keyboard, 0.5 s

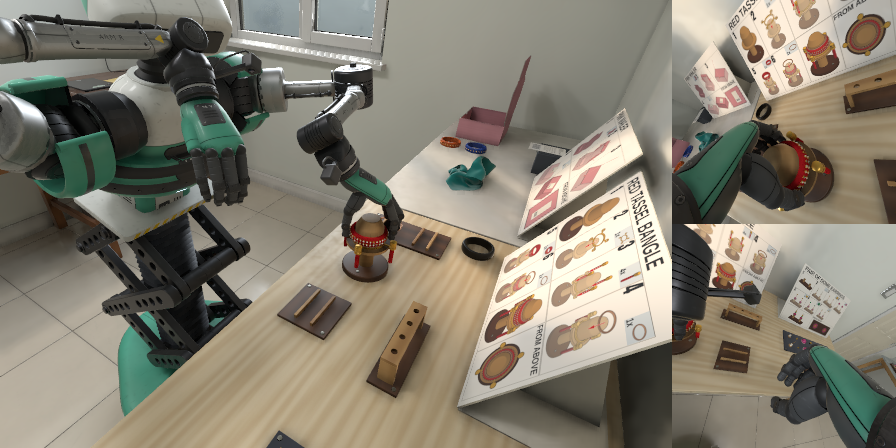R -151 280 511, 0 100 0, 57 0 -82, 23, tips 15 28 125, 21 66 125, 4 66 125, -13 67 122, -28 68 109. L 89 408 603, 0 100 4, -100 0 -3, 76, tips 15 -3 125, 21 -94 125, 4 -94 126, -13 -88 121, -28 -90 109. Base. Camera 503, 3 55 84, 100 -6 0

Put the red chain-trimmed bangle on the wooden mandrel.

L> z8 thumb -1 5 0 index -1 -5 0 middle 0 -6 0 ring 0 -5 0 little -1 -5 -2
